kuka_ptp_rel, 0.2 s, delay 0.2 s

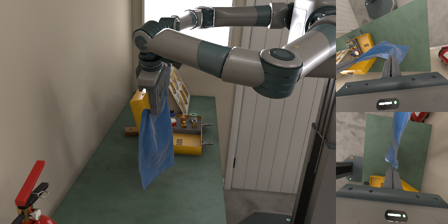R joints 87 0 -90 73 91 -75 -16, 634 172 335, 1 25 -97, 100 -2 0, 2. L joints 72 57 -63 83 -83 94 18, 639 402 361, -2 -34 -94, 12 93 -34, 2. Torso joints 902. Base. Camera 505 1322 738, 9 -92 -38, -99 -11 3

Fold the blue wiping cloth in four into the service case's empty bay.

R: PTP_REL {A1 -2.32, A2 0.78, A3 -1.96, A4 2.90, A5 -1.89, A6 2.77, A7 2.22}
R: GRIP(0.0)
L: PTP_REL {A1 -3.80, A2 1.34, A3 -0.32, A4 2.15, A5 -0.25, A6 -3.63, A7 0.18}
L: GRIP(3.5)
SET_torso({t1 -1.1})
